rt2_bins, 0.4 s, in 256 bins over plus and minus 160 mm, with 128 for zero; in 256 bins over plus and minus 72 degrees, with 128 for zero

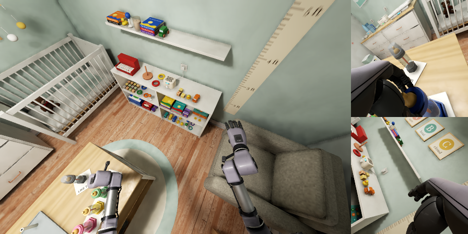R 408 -369 1163, 42 -38 -82, 89 2 45, 96, tips 15 -12 123, 26 105 124, 5 106 125, -16 106 122, -40 102 103. L 340 457 926, 0 0 -100, -12 -99 0, 49, tips 15 -13 125, 23 -78 125, 5 -77 126, -12 -41 60, -27 -39 55. Base. Camera 224 -12 1800, 48 -9 -87, -19 -98 0

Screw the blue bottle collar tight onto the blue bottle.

0 128 128 128 128 128 128 0 128 128 128 128 128 128 128 128 128 128 128 128 128 128 128 130 129 127 129 128 52 164 127 129 128 128 127 128 128 128 128 128 128 129 128 129 129 128 128 128
